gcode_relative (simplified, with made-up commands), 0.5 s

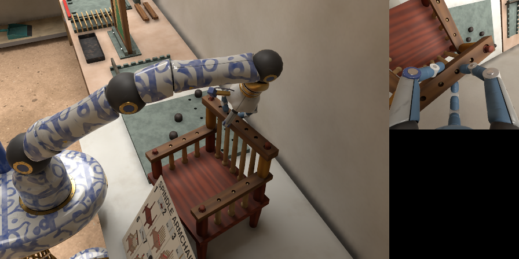R 613 -63 375, -10 43 -90, 74 64 22, 38, tips 0 -30 146, 18 10 143, -26 16 146. Base. Camera 228 -773 1064, 26 68 -68, 93 -37 -1

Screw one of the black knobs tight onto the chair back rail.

G91 G1 X-12.5 Y31.6 Z37.1 A-1.4 B-1.5 C6.4 S47.0
M100 (thumb) 0.0 -1.5 0.1
M100 (index) 7.9 5.3 2.0
M100 (middle) -1.9 0.9 0.2
